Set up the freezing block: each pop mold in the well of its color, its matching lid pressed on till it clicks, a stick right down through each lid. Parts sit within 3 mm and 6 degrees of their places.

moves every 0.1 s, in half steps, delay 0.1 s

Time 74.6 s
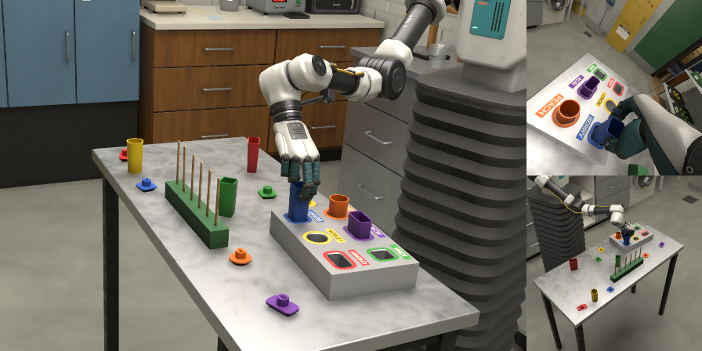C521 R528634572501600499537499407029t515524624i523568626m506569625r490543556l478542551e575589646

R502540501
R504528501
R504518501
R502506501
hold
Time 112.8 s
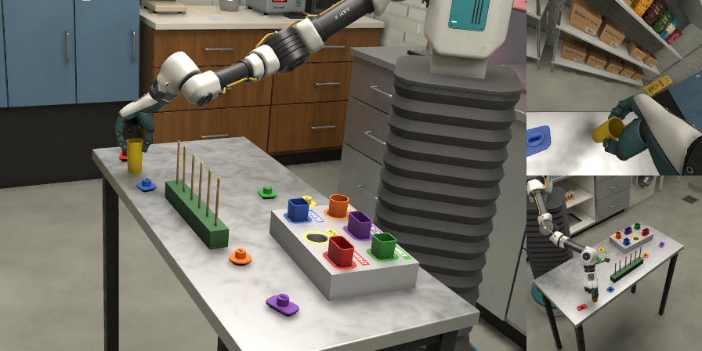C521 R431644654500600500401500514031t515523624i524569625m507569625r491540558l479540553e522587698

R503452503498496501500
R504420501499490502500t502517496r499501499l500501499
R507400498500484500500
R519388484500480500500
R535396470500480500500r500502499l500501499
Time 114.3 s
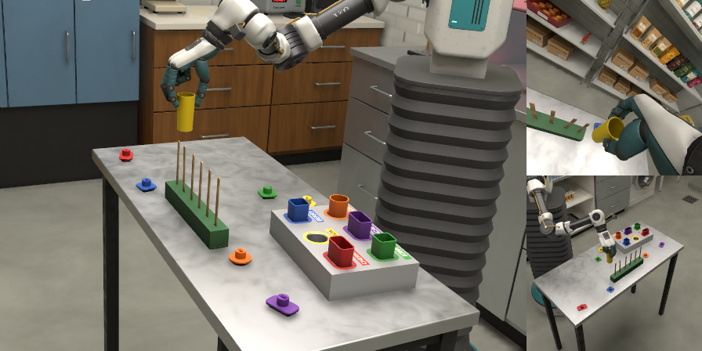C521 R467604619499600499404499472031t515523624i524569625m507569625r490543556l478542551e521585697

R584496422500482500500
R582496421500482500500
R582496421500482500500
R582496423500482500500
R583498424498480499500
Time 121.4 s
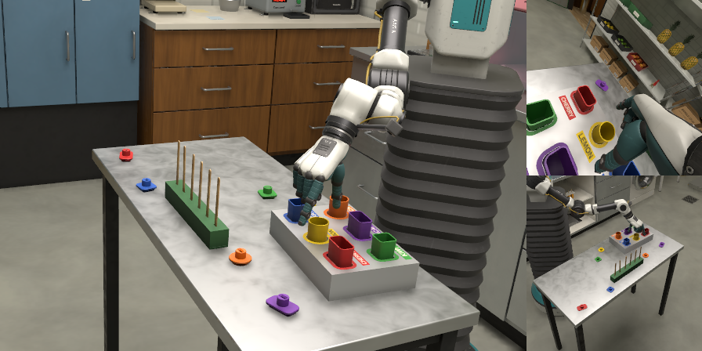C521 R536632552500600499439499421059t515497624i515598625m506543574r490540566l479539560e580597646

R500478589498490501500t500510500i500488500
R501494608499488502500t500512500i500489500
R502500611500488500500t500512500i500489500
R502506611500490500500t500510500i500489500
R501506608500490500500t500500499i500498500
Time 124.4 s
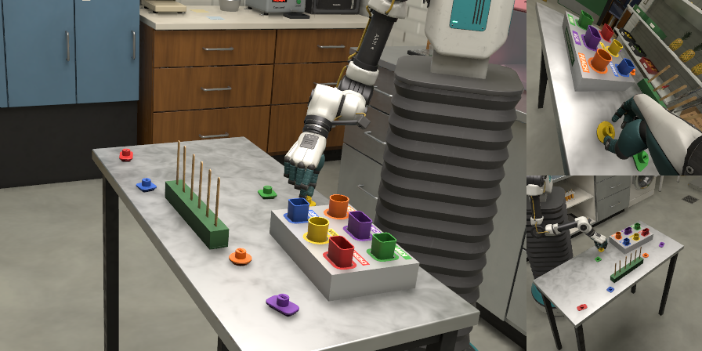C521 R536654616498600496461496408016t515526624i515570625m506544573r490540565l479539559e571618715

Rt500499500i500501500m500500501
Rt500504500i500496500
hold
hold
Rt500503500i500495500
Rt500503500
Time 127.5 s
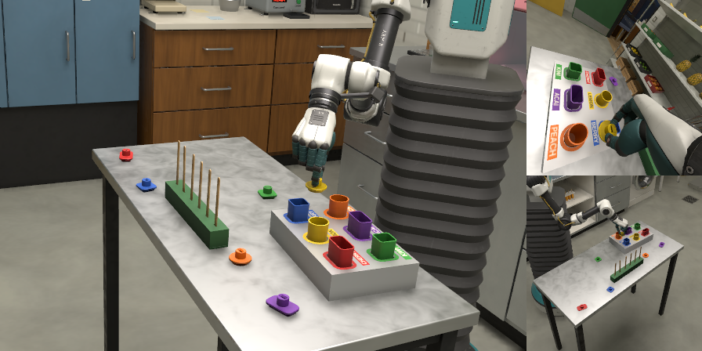C521 R536627575498600497473496404007t515531624i516562625m506545563r490542556l478541551e572610667

R504484402499492502500
R504500410500494500500
R504516435498496499500
R501524465498496501500
R501524490
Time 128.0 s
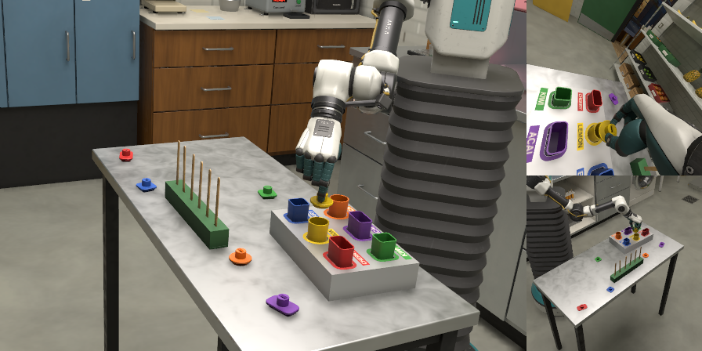C521 R537626551499600497479497402007t515531624i516562625m506545563r490542556l478541551e573596647

R502512501
hold
hold
hold
hold
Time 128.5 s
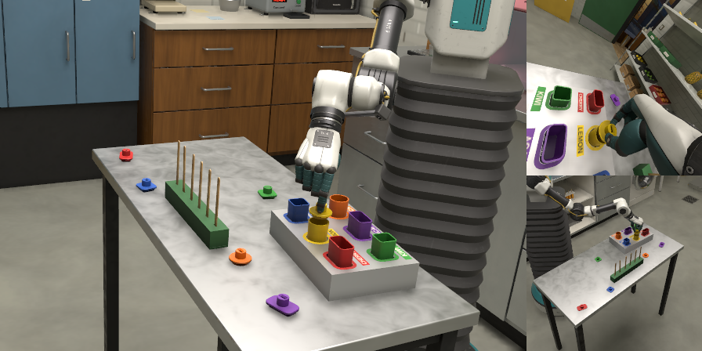C521 R537629550498600496480496402007t515531624i516562625m506545563r490542556l478541551e573596647

hold
hold
R503496505
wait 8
R501496502498500499500
R499498504
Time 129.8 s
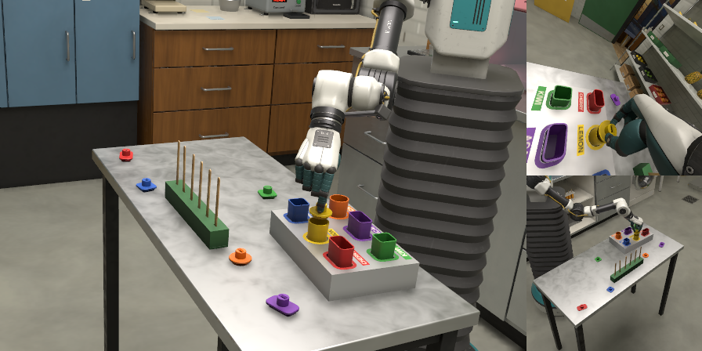C521 R537629550498600496480495402007t515531624i516562625m506545563r490542556l478541551e573597648

hold
hold
hold
R504502501500498500500
R504510501
R504514501
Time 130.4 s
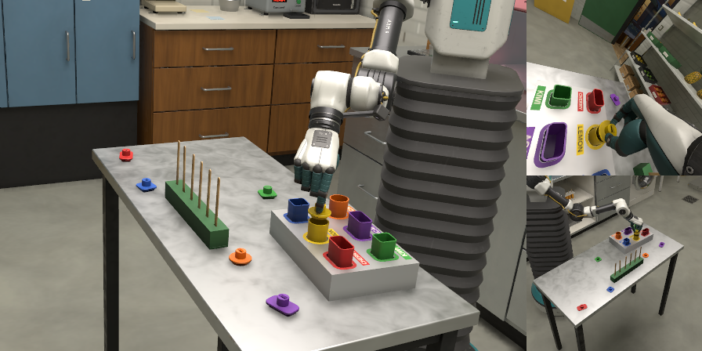C521 R536630550499600495481495402007t515531624i516562625m506545563r490542556l478541551e573597648

R504512501
R504512501
R503512503
hold
hold
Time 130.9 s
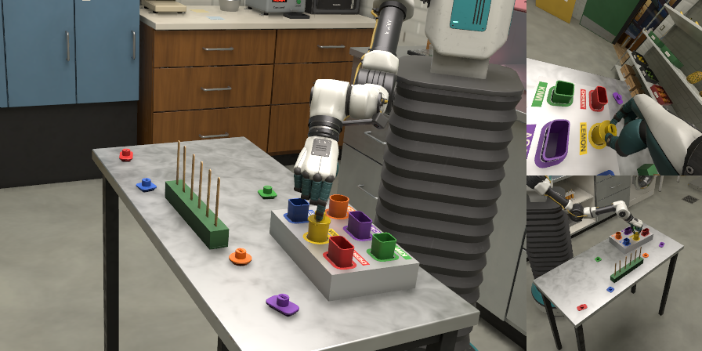C521 R537634550499600495481495402007t515531624i516562625m506545563r490542556l478541551e573597648

hold
R502510501
R501518502
R503526503
R503532503
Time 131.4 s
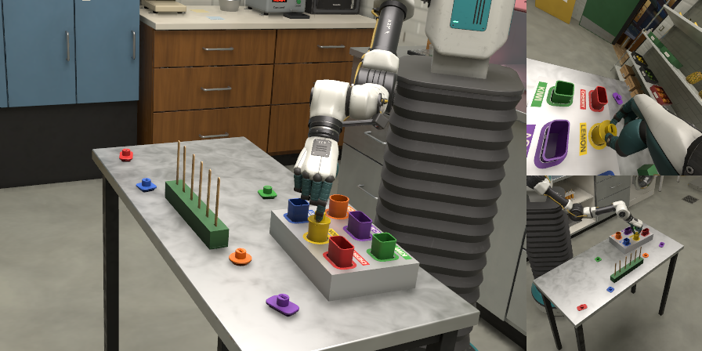C521 R536634550498600494481494402007t515531624i516561625m506545563r490542556l478541551e573597648

R503532503502500499500
hold
R501522502
R501510502
R502496501
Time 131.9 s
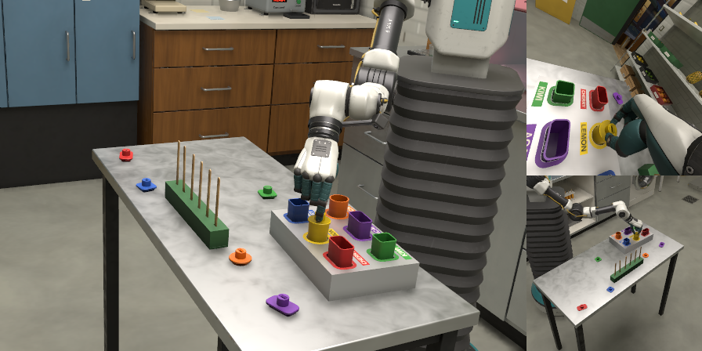C521 R537634550499600495481495402007t515532623i515562625m506545563r490542556l478541551e573597648

R501482502
R503472503
R503468503
R505476504
hold
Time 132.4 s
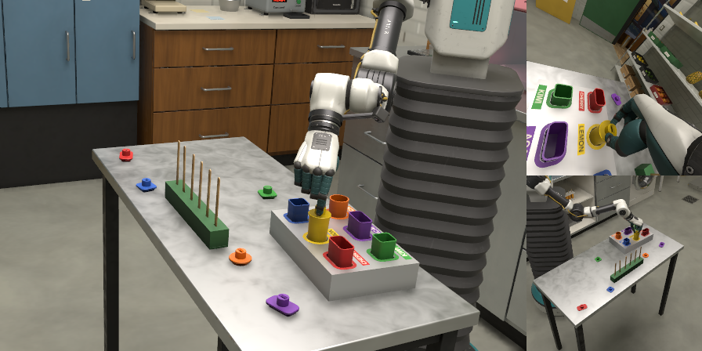C521 R536630550499600495481495402007t515531624i515562625m506545563r490542556l478541551e573597648

R502494501
hold
hold
hold
R503506503
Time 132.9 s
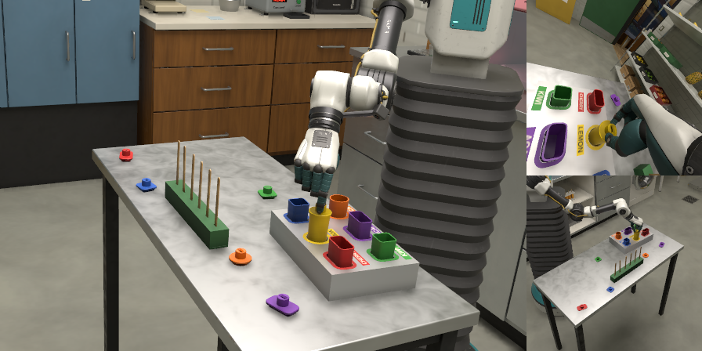C521 R536630550499600495481495402007t515531624i515562625m506545563r490542556l478541551e573597648

R503516503
R504520501500498500500
R502516499
R502508501
Rt500508498i501492498r500501500
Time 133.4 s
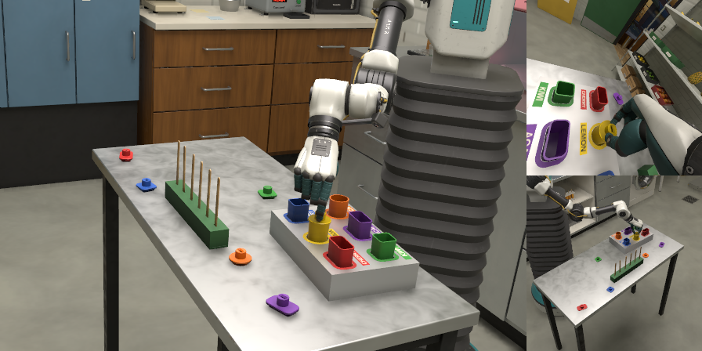C521 R537634550499600495482495402007t515531624i515562625m506545563r490542556l478541551e573597648

Rt500503499i500497499
Rt500499500i500501500r500499500
Rt500497500i500503500r500499500
Rt500496500i500504500
hold
Rt500497500i500502500
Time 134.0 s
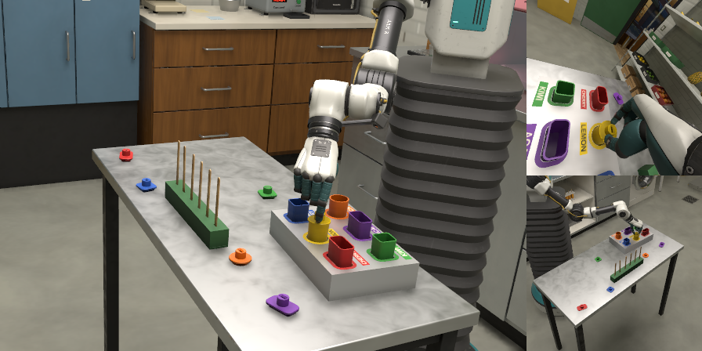C521 R537634550499600495482495402013t515528623i515566625m506545563r490542556l478541551e573597648

hold
Rt501498500
hold
R503494503
R503492503
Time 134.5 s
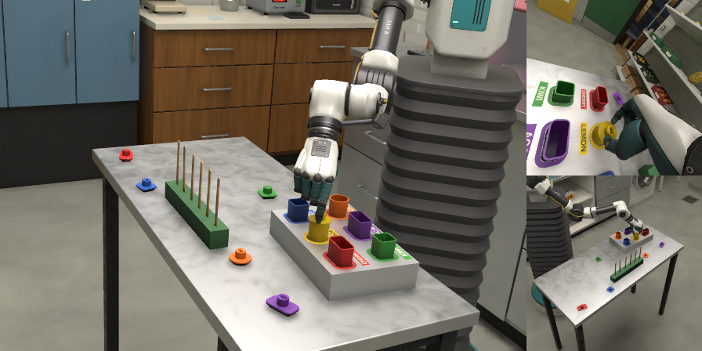C521 R537634550499600495482495402016t516525623i515567625m506545563r490542556l478541551e573597648

R502492501t500500501i500501500m500499503r500499502l500499501
R502494501i500502500m500498507r500499504l500499503
R502494501m500498507l501497504
Rm500498504r500499506l501499505
Rm500499503
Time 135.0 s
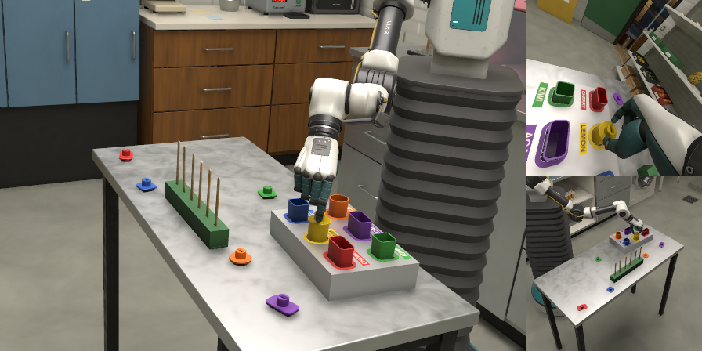C521 R537633550499600495482495402015t516525624i515569625m506542570r490540561l479539556e573597648

Rm500500502r500500504l500500503
R501486502t500495500i500504500m500500502
R503470503m500501502r500500502l500500502
R500458515500492500500
R492456535500478500500m500501502
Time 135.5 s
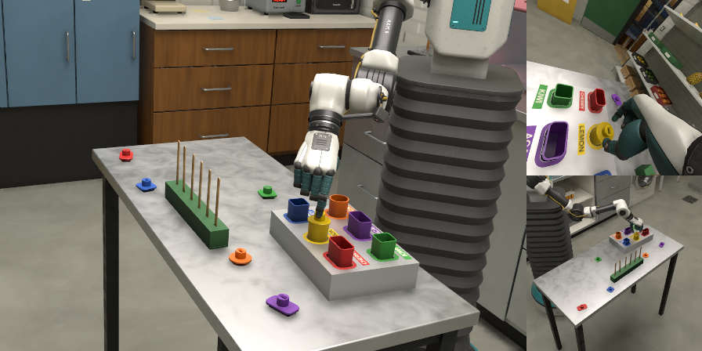C521 R537629551499600495483495402022t516521624i515573625m506543573r490540566l479539559e572597648

R484468558500468500500
R480486571500464500500
R478504579501464498500
R478512581501462498500
R480514580500462500500
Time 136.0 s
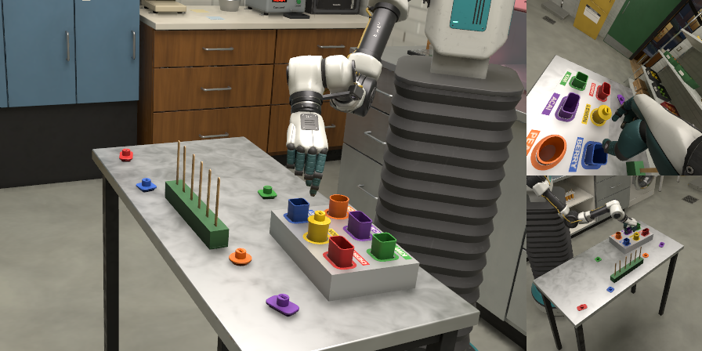C521 R532626566500600495510495401023t516521624i515573625m506543574r490540566l479539560e562602659

R480514580500462500500
R479514581500462500500
R478514581502462499500
R478516581502464499500
R478514579501464498500
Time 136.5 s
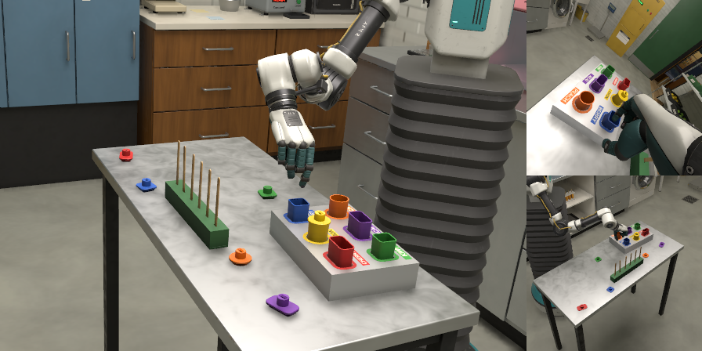C521 R526631587502600496543496410023t516521624i515573625m506543574r490540566l479539560e546604678

R478514579500464500500
R478514579500462500500
R478514579500464500500
R478514579501464498500
R479516577502464499500
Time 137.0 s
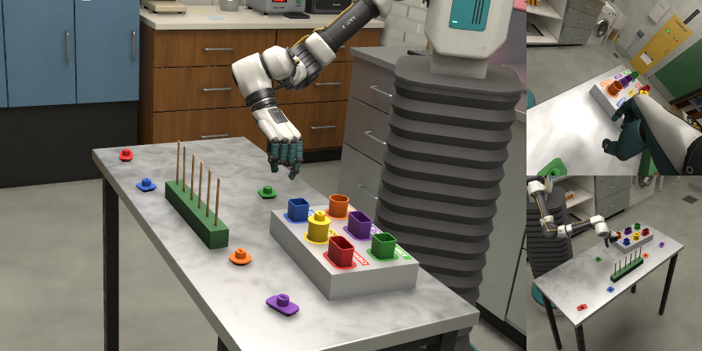C521 R519636609503600496572495430023t516521624i515573625m506543574r490540566l479539560e529595698

R479520577502464501500
R480526573500464500500
R482536566500464500500
R487540548502468501500
R495538526502478501500
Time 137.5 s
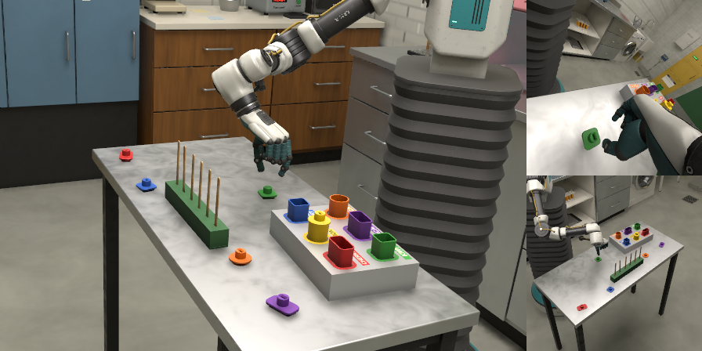C521 R514643625504600498588496453023t516521624i515573625m506543574r490540566l479539560e524589706

R500526508500486500500
R501512502
R502502501
hold
hold
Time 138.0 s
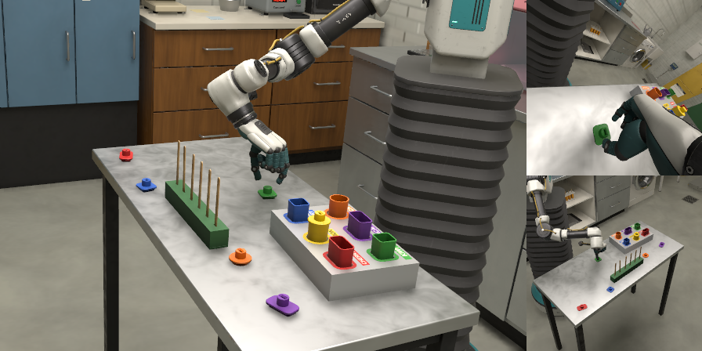C521 R514648628504600498592496461023t516521624i515573625m506543574r490540566l479539560e526592703

hold
hold
hold
R502496499
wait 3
R504512501t500503500i500497500
R504524501502502501500t500508499i500493499m500500498r500501498l500500498
R504528501t500502500i500499500m500501500r500501500l501500500
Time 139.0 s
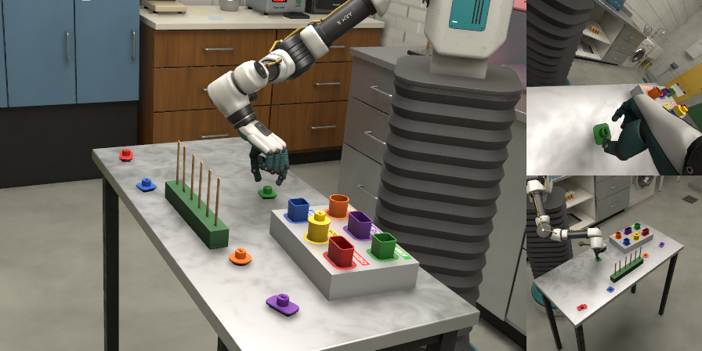C521 R514651627504600499592496461018t516524624i515570625m507543574r490540566l478539559e528594703

R504524499t500505499i500495499m500500499r500500499l500500499
R502514501t499500500i500499500m500500501r500500501l500500501
Rt500505499i500495499m500500499r500500499l500500499
Rt500498501i500502501m500500501r500500501l500500501
Rt500502501i500498501
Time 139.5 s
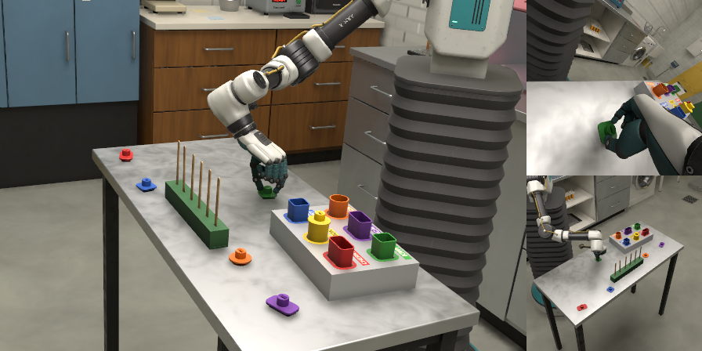C521 R514654627504600499592496460012t515528623i515566625m507543573r490540565l479539559e529595701

Rt500502501i500498501
Rt500504500i500495500
Rt500505500i500494500
Rt499505500i500494500
Rt500501499i500497499
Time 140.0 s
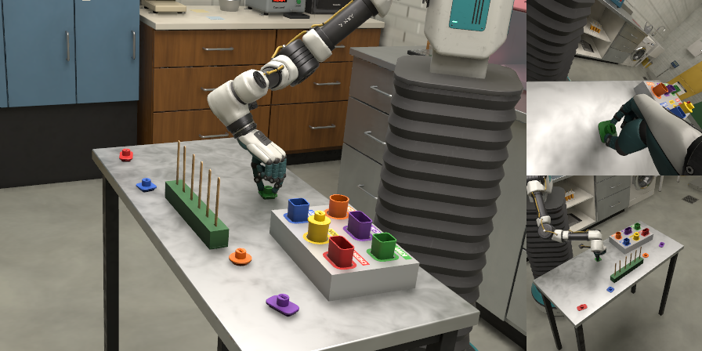C521 R514654627504600499592496460008t515530625i515563626m507543574r490540566l478539560e529595701

Rt500506498i501494498m500500499r500500499l501500499
Rt501510497i502490497m500500497r500500497l501500497
Rt501513496i502489496
Rm500500497r500500497l501500497
Rt501512497i501489497m500500497r500500497
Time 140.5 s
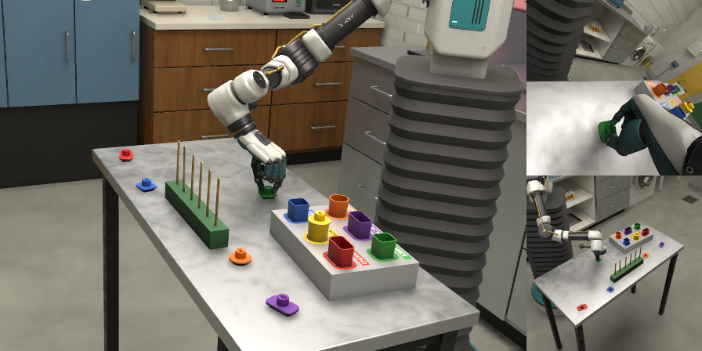C521 R514654627504600499592496460006t515531624i516562625m507543571r491540563l479539557e529595701

Rm500500497l500500498
Ri502488496m500500497r500500497l500500498
hold
R502486499500504500500i502488496m500500497r499500497l500501498
R503468497500508500500
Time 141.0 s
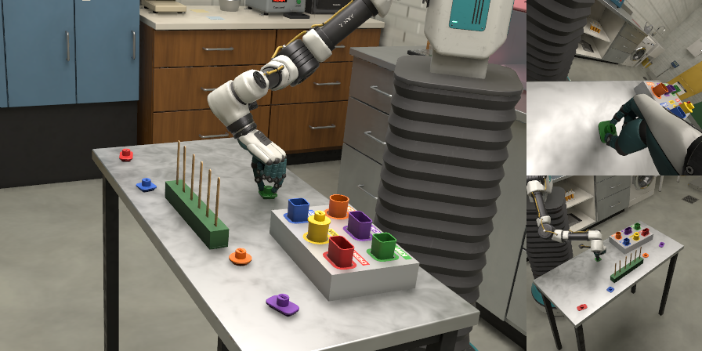C521 R514654627504600499591496460006t515531624i516562625m507544567r490540559l479540554e529595702

R510446486499518502500m500500497r500501498l500501498
R524426467499528502500
R537422448500536500500
R545434429500538500500m500501499r499501499l500501499
R550448416500540500500
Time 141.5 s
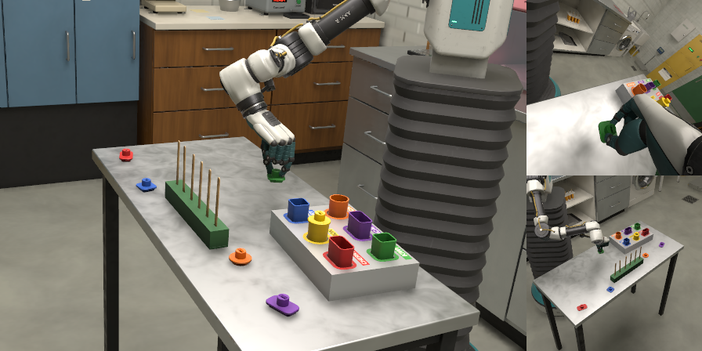C521 R519639620503600498581497441006t515531624i516562625m507544564r490541557l479541552e525591706

R554458411500540500500
R554468409500540500500r500502499
R556474410500540500500
R557478408500540500500
R557480408500540500500
